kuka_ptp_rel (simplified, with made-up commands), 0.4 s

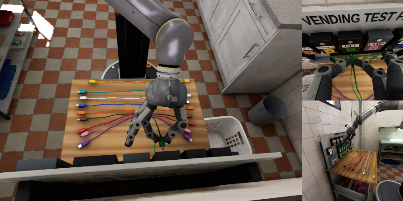R joints 51 75 69 114 65 -66 23, 732 -12 1076, 68 -9 -73, -18 -98 -4, 11, tips 0 -19 176, 30 94 177, 0 16 177, -30 94 177. Torso joints 968. Camera 863 -119 1565, -45 17 -88, 16 98 11

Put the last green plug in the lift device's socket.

PTP_REL {A1 -3.57, A2 0.09, A3 -0.28, A4 -2.30, A5 3.26, A6 -5.85, A7 6.23}
GRIP(0.0)
